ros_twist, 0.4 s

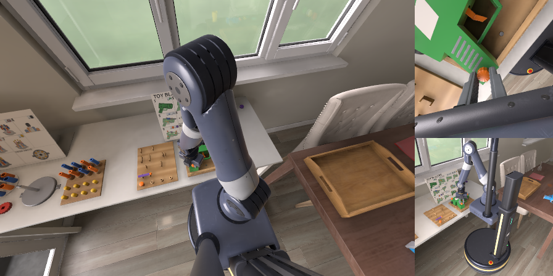R 287 149 828, 1 0 -100, -65 -76 0, 21. Base. Head -13 58. Camera 8 139 1518, 52 -12 -85, -23 -97 0

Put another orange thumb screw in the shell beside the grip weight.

twist: {linear: {x: 0.000, y: -0.001, z: -0.001}, angular: {x: 0.01, y: 0.01, z: -1.94}}
gripper: {position: 0.036}
cmd_vel: {linear: {x: 0.000, y: 0.000}, angular: {z: 0.000}}
head: {pan: 0.00, tilt: 0.00}
